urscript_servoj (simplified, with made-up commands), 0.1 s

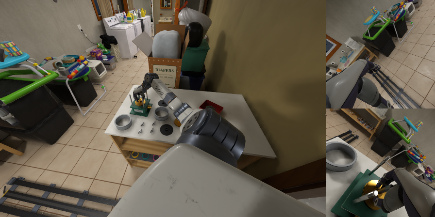R joints 25 42 9 72 56 -75 -38, 580 -518 99, 0 0 -100, 95 32 0, 22, tips 15 27 124, 23 65 125, 5 64 125, -10 42 56, -22 41 51. L joints 93 12 -67 83 55 -98 61, 625 -5 405, 0 0 -100, -100 0 0, 96, tips 15 12 123, 21 -106 124, 4 -106 125, -13 -107 122, -28 -104 102. Torso joints 786. Base. Head -58 46. Camera 92 -68 659, 37 -60 -72, -85 -52 0
right: servoj([0.4277, 0.7272, 0.1500, 1.2507, 0.9798, -1.3132, -0.6598])
right: rq_move(196)
right: set_thumb([0.015, 0.027, 0.124])
right: set_index([0.023, 0.065, 0.125])
right: set_middle([0.005, 0.064, 0.125])
right: set_ring([-0.010, 0.042, 0.056])
right: set_little([-0.022, 0.041, 0.051])
left: servoj([1.6252, 0.2172, -1.1761, 1.4411, 0.9621, -1.7081, 1.0641])
left: rq_move(0)
left: set_thumb([0.015, 0.012, 0.123])
left: set_index([0.021, -0.106, 0.124])
left: set_middle([0.004, -0.106, 0.125])
left: set_ring([-0.013, -0.107, 0.122])
left: set_little([-0.028, -0.104, 0.102])
set_torso([0.786])
set_base([0.000, 0.000, 0.0000])
set_head([-1.0200, 0.7975])

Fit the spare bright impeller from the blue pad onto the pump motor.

right: servoj([0.4312, 0.7308, 0.1497, 1.2568, 0.9803, -1.3214, -0.6535])
right: rq_move(122)
right: set_thumb([0.015, 0.012, 0.124])
right: set_index([0.023, 0.080, 0.124])
right: set_middle([0.006, 0.077, 0.125])
right: set_ring([-0.010, 0.040, 0.062])
right: set_little([-0.021, 0.039, 0.056])
left: servoj([1.6255, 0.2162, -1.1763, 1.4391, 0.9620, -1.7076, 1.0633])
set_base([0.000, 0.000, -0.0003])
